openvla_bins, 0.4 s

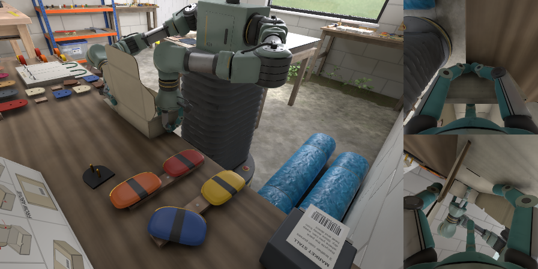R -280 -146 821, 63 75 -21, 68 -40 62, 104, tips 0 -64 147, 49 24 146, -53 31 147. L -109 -24 737, -6 80 59, -25 56 -79, 18, tips 0 8 146, 4 -5 146, -32 -19 146. Base. Camera 1242, 6 -80 -59

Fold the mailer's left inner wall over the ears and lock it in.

128 128 128 128 128 128 233 128 128 128 126 130 128 128 128 128 128 128 127 128 130 129 5 128 128 128 128 128 128 128 128 128 128 128 128
